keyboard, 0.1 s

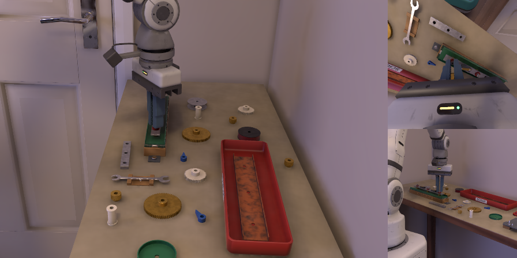R -59 382 760, 0 100 0, -59 0 81, 7. Base. Camera 444, 2 47 89, 100 -5 0

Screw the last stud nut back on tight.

> q1 x7
